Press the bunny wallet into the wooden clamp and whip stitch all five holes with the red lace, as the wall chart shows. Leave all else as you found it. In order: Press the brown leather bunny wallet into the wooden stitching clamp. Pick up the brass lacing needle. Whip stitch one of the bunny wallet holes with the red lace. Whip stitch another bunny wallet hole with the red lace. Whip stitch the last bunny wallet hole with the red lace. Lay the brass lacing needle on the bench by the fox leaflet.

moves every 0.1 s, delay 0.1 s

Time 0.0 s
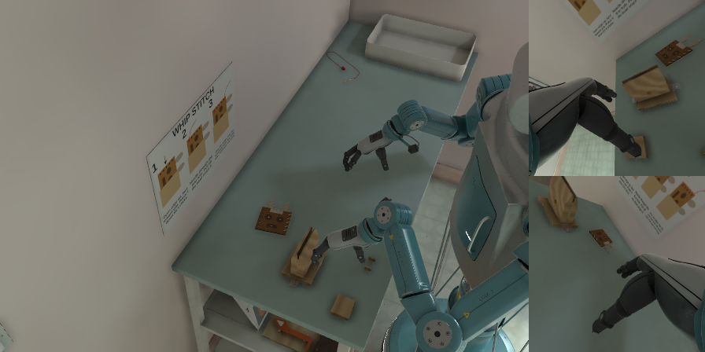C546 R575802552500600500400500503096t515488623i521606624m504606625e659787577 L545796463500600500600500496096t515512623i521394624m504394625e588766393

hold
Rm500498500
Ri498500500m500481499
Ri496500500m500456485
Ri495500500m501445462
Rm502459456
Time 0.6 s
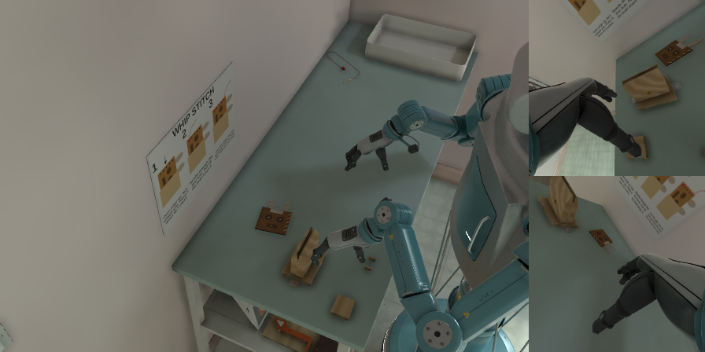C546 R575802552500600500400500503086t515488623i518605624m504573617e659787577 L545796463500600500600500496096t515512623i521394624m504394625e588766393

Ri498500500
Rm501496487
Rm501499493
Ri499499500 Lm500501500
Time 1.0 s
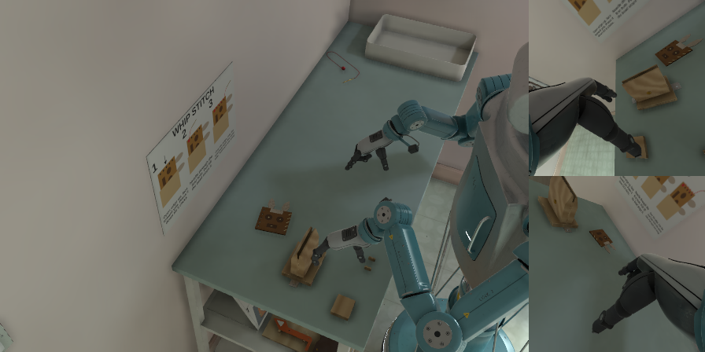C546 R575802552500600500400500503072t515488623i516605624m506544579e659787577 L545796463500600500600500496096t515512623i521394624m504394625e588766393

R497498500t500506501i499494501 L500497497502500500500t500494501i500506501m500506500
R492495499t500511501i500489501 L499492493504499501500t500489501i500511501m500512500
R484490498t500512501i500486498 L497484485508498501500t500488501i500512501m500512500
R476485498t500511499i500487493 L496475478513497502500t500487500i500512500m500512500
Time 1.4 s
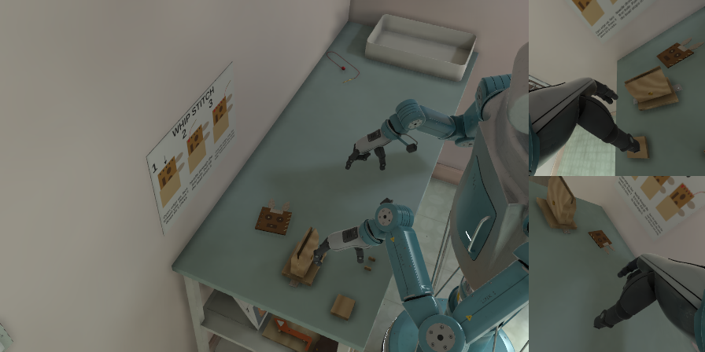C546 R573800552500600500400500503059t515496624i515596625m507543575e656787577 L545793461499600504600501497086t515504624i521403626m504402625e589765391

R471481498t500511493i500487485 L496469472516497502500t500488500i500511500m500512500
R468480497500499500500t500512485i501488485 L496467470517497502500t500495500i500503500m500502500
R467480497t500511484i501490490 L495467469517496503500t501482499i500511499m500507499
R466481497t500509488i501491496 L495469469518496503500t500497500i500503500m500503500
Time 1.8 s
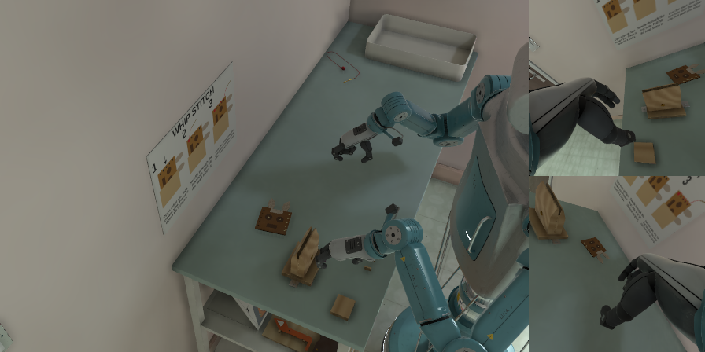C546 R561793551500600500400500503034t516512614i516577609m507543575e640787577 L543780451496596526600504502064t515492624i521414626m504413625e596762378

R466484497t501509495i501497499 L496475469518496502500t500487499i500509500m500507500
R467488497t500503498i500497500 L496482469518497502500t499506500i500497500m500501500e534485465
R467492497t501504499 L495488469518497503500e537484467
R467494497500499501500t501503500 L495491469518496503500i500496500m500498500
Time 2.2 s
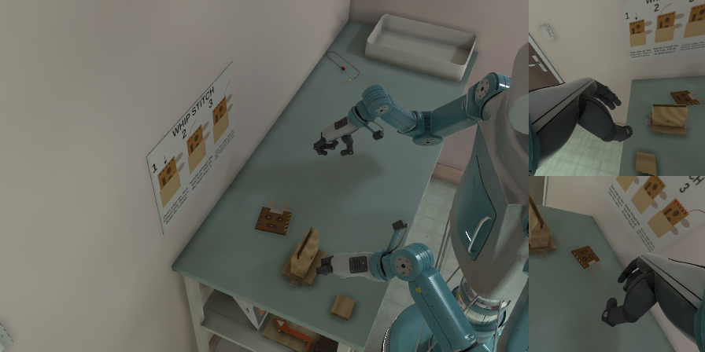C546 R547787550501600500400501503023t516520606i517572608m507543575e623783575 L540770439491586550599506509051t515485624i521419625m504418625e608757363

R467494497 L496493470517496503500t500503500
R469495498t499500500i501497499m500500499 L496493472517496503500
R475496498t500504499i501494498m500500497 L496494477514497502500
R482497499t500501500i500499500m500500499 L497496483510498501500
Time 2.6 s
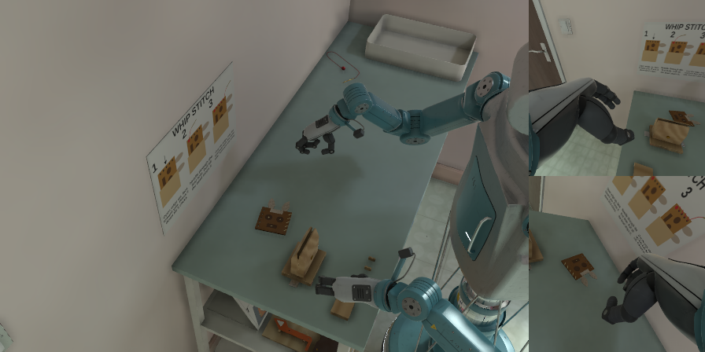C546 R533785549501600500400501502019t517522606i517569607m507543574e612779572 L538766427484571569599506516058t515490624i521417625m504417625e623750352

R490498499i499503501m500500501 L499498491506499501500
R496499500i499504501
hold
hold
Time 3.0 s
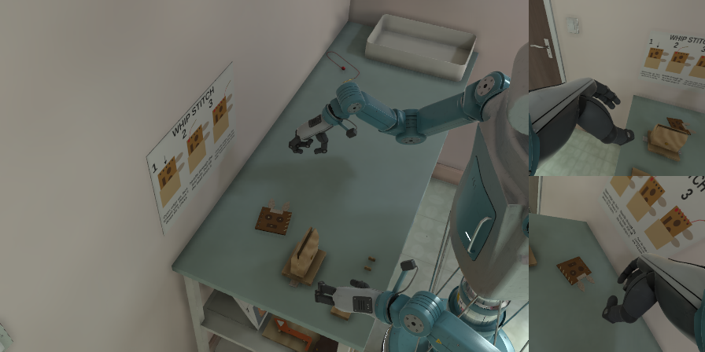C546 R530784549500600500400500502018t517524606i517571608m507543575e608778570 L538765424483566574598506517058t515490624i521417625m504417625e628746349

B500501499
L500500500 B503508495
B507520487
B512532477
B516543470
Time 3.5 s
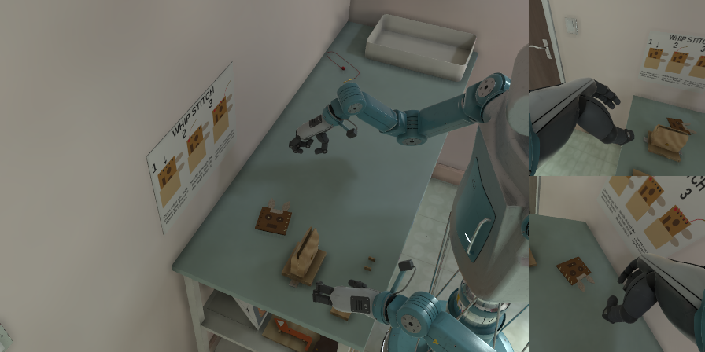C546 R530784548500600500400500504018t517524606i517571608m507543575e609778568 L536765423484566574599506516058t515490624i521417625m504417625e624746346

B519551465
B521556461
B521558459
B521556461
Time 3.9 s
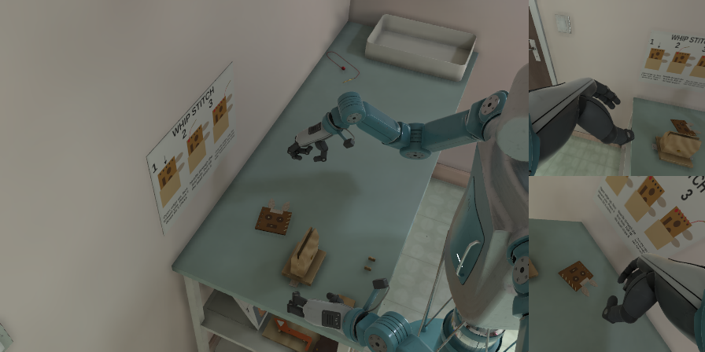C546 R528784540500600500401500514018t517524606i517571608m507543575e609778552 L521765416492566575600506505058t515490624i521417625m504417625e601746330

B519551464
B516543470
B512533477
B508520485
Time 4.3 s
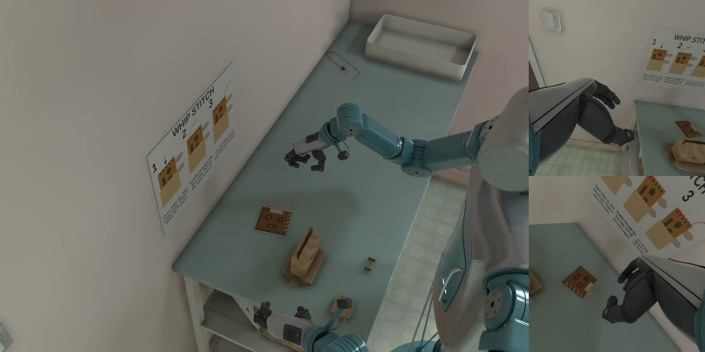C546 R526784532500600500403500525018t517524606i517571608m507543575e608778535 L505766409500566575600506494058t515490624i521417625m504417625e576746315

B503508494
hold
hold
hold
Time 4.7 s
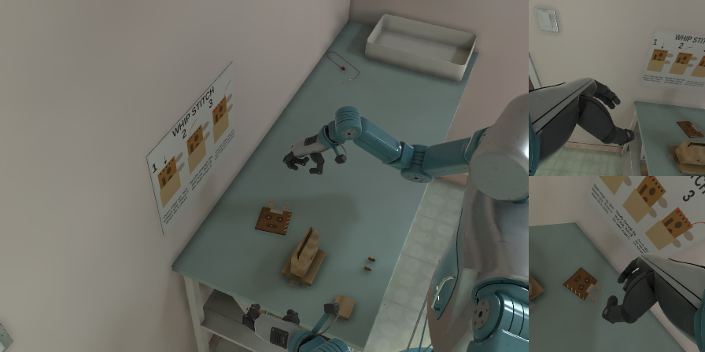C546 R525784531500600500404500527018t517524606i517571608m507543575e607778531 L501765408502566575599506492058t515490624i521417625m504417625e569746312

hold
hold
L500500500
hold
hold
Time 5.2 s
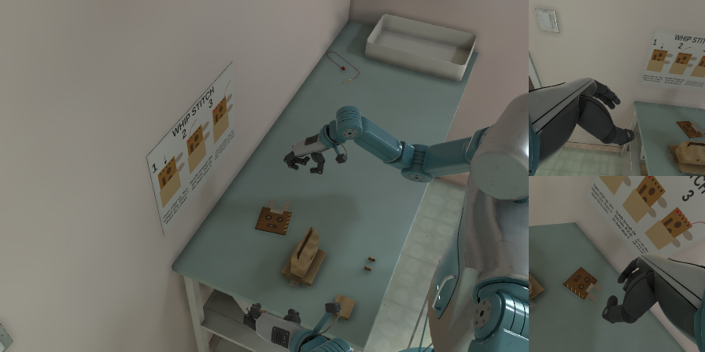C546 R526784531500600500404500527018t517524606i517571608m507543575e607778532 L502765408502566575599506492058t515490624i521417625m504417625e569746312

hold
hold
R500503500 L500503500
R500511500e500510501 L499510500e500514502
R500519500e499519503 L499519500e500526502
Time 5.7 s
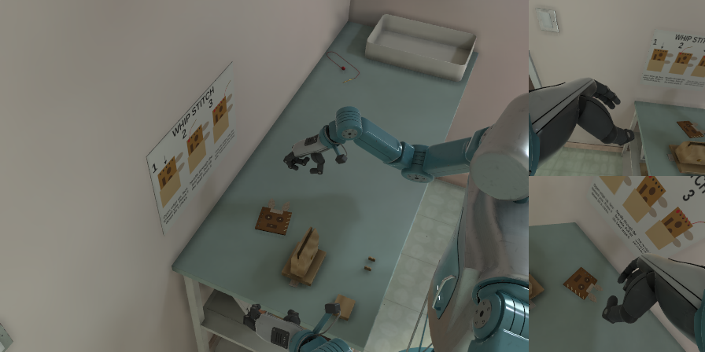C546 R526785531500600500404500527018t517524606i517571608m507543575e607778531 L501766408502566575599506492058t515490624i521417625m504417625e569746312

R499523500e497524504 L499524501e499530502
R499519500e496522504 L500520500e499526501
R500513500e497516504 L501512500e500521501
R501504500 Le501512501
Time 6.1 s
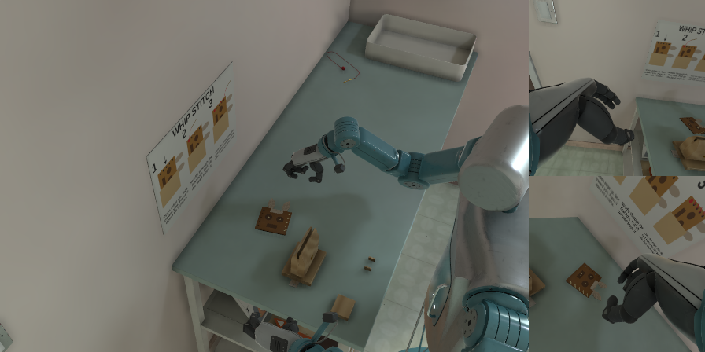C546 R525794530500600500404500527018t517524606i517571608m507543575e607787533 L501775408502566575599506492058t515490624i521417625m504417625e569757313

hold
hold
L500501499
hold
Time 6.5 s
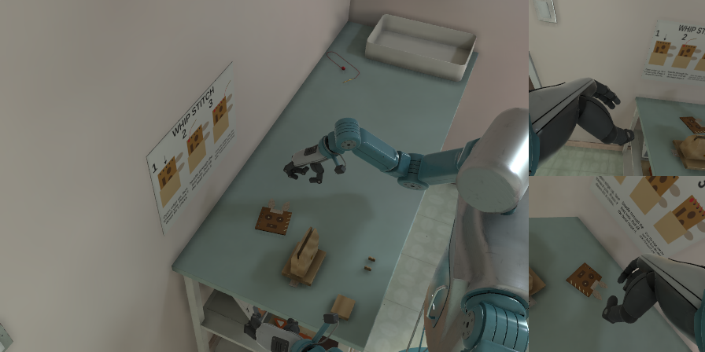C546 R526794530500600500404500527018t517524606i517571608m507543575e607788533 L501775408502566575599506492058t515490624i521417625m504417625e569760313

L500500500
R497505502
R492511504
R484522506
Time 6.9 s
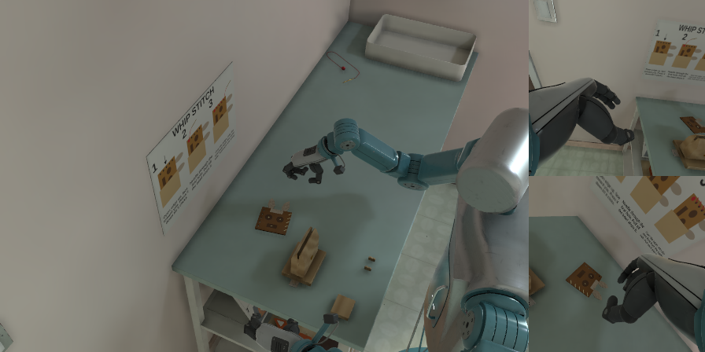C546 R525795531500600500404500527018t517524606i517571608m507543575e607788533 L501775408502566575599506492058t515490624i521417625m504417625e569760313

R477533509
R472540512
R470543513
R470543513
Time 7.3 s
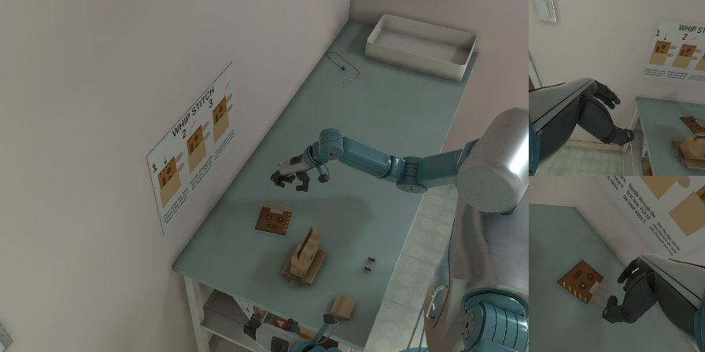C546 R515809535501600500404501527019t517524606i517571608m507543575e605789531 L501775408502566575599506492058t515490624i521417625m504417625e569760313

R472542511
R478538509
R484532506
R491524504
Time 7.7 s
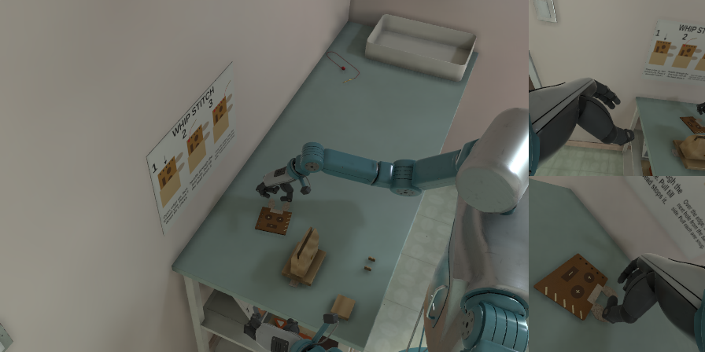C546 R505826540501600500404501527019t517524606i517571608m507543575e599788527 L501775408502566575599506492058t515490624i521417625m504417625e569760313

R495516502
R497508502
hold
hold
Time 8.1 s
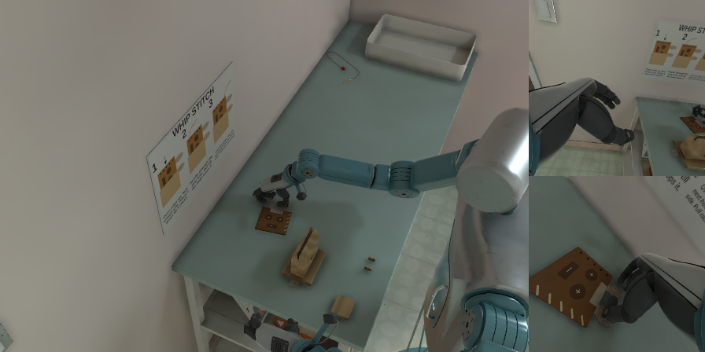C546 R503832541500600500404500527019t517524606i517571608m507543575e598788526 L501775408502566575599506492058t515490624i521417625m504417625e569760313

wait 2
R500501500
R499503500
R499504500
R499504500
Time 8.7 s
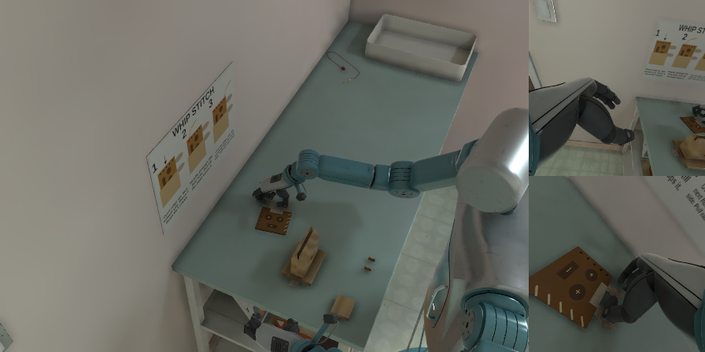C546 R503832541500600500404500527019t517524606i517571608m507543575e598788526 L501775408502566575599506492058t515490624i521417625m504417625e569760313

R499505501
R499505500
R499505500
R500506500
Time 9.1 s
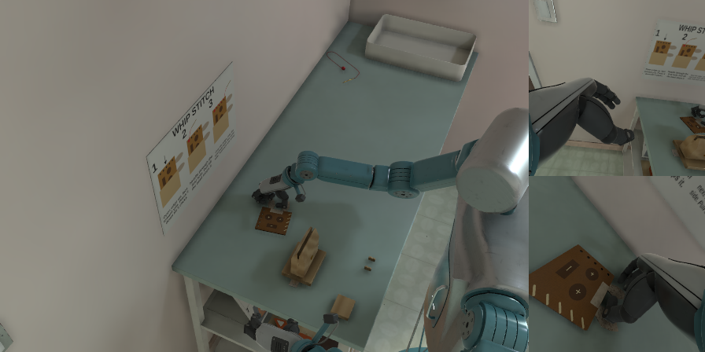C546 R502834541500600500404500527018t517524606i517570607m507543575e597788525 L501775408502566575599506492058t515490624i521417625m504417625e569760313

R500500500
hold
Ri500500501
hold
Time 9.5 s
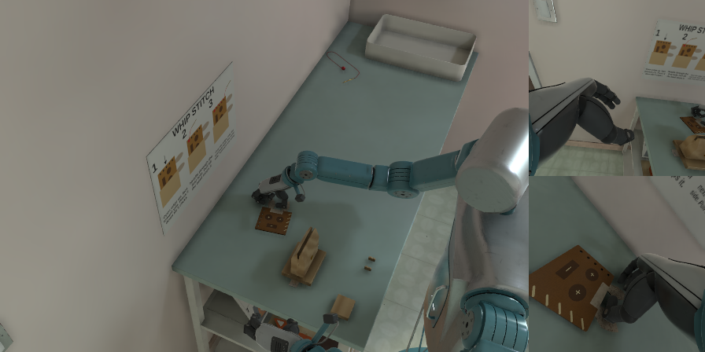C546 R502834541500600500404500527018t517524606i517570607m507543575e597788525 L501776408502566575599506492058t515490624i521417625m504417625e569760313

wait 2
R501501500t501504500i501496500
Rt501505500i501495500
Ri500495500
Ri500495500
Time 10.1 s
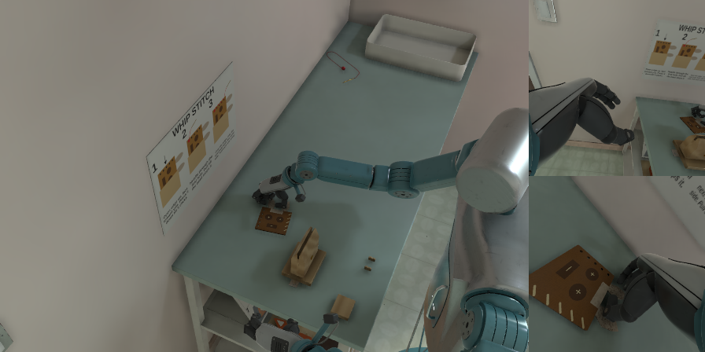C546 R502834541500600500404500527014t517526606i518567607m507543575e597788525 L501775408502566575599506492058t515490624i521417625m504417625e569760313

Ri500495500
Rt500502500
R500501500t499499500i500499500
Rt500501499i501498499m500500498
Rt500502498m500500497
Rt500504499i500496499m500500497
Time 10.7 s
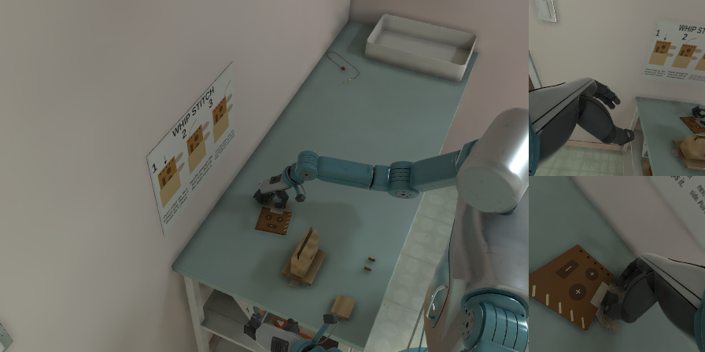C546 R502834541500600500404500527010t518528606i518563607m507543574e597788525 L501775408502566575599506492058t515490624i521417625m504417625e569760313

Ri500496499m500500497
Rm500500497
Rm500500497
Rt500503498m500500497
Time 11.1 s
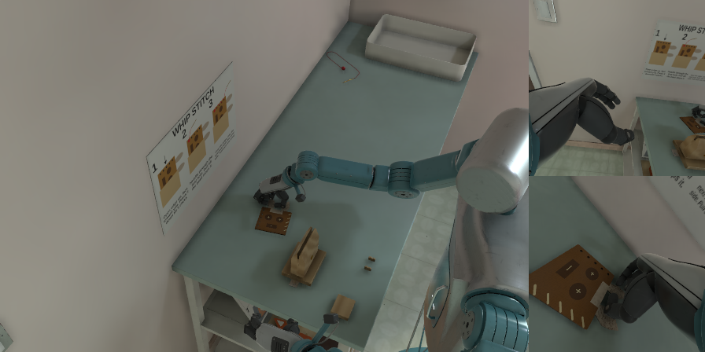C546 R502834541500600500404500527010t518529607i518563608m507543570e597788525 L501775408502566575599506492058t515490624i521417625m504417625e569760313

hold
Ri501495498m500500497
R499500500501499499500t500506497i501493497 L499500502
R498498499503497499500i501492497m500500497 L498499504501501499500
R496494498506494499500t500507497m500501498 L497499507502503499500
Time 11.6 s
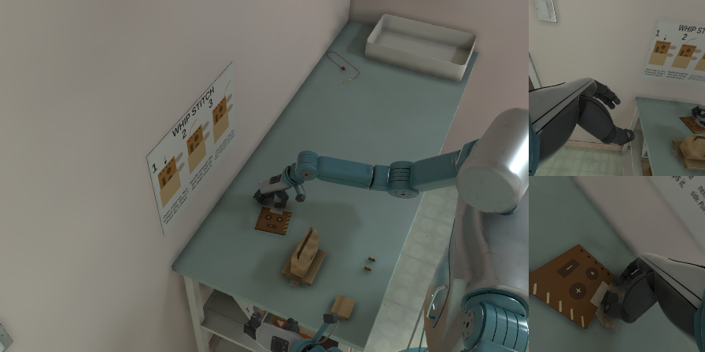C546 R502834541501600501403500526010t518529607i518563608m507544566e597788525 L501775409502566575599506492058t515490624i521417625m504417625e569760314

R495490497509491499500m500501498 L496499509503504499500
R494487497511488499500 L496498511504504498500
R493485495512487499500 L496498512504503498500
R493485494512487499500 L496498512503503498500
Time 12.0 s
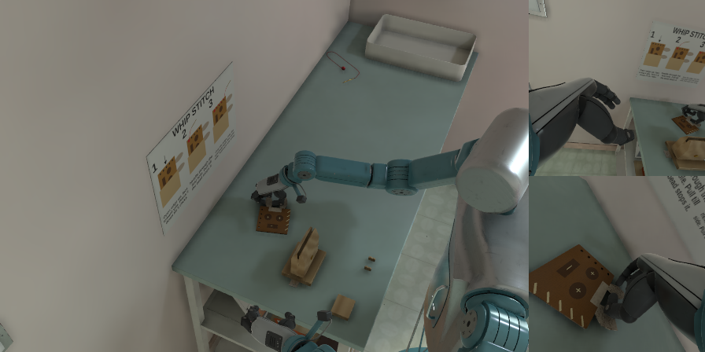C546 R500829540501599515401499512010t518529607i518563608m507545563e595786526 L500774413508562578599504486058t515490624i521417625m504417625e566763316

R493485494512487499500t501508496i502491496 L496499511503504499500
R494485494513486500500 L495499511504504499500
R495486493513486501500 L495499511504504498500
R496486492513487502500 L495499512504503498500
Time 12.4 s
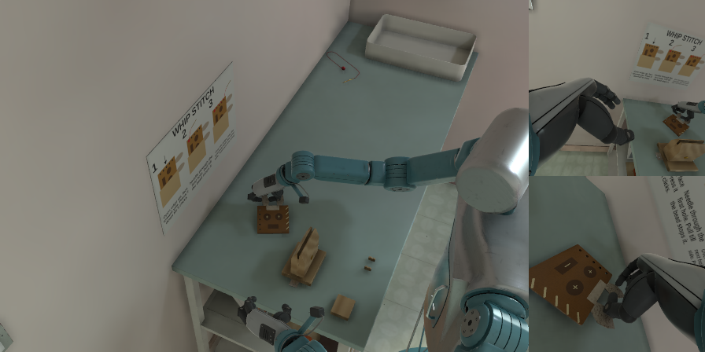C546 R497823538497595533400500492009t519529607i518563609m507545563e594784527 L498774418514558581598503481058t515490624i521417625m504417625e563767321

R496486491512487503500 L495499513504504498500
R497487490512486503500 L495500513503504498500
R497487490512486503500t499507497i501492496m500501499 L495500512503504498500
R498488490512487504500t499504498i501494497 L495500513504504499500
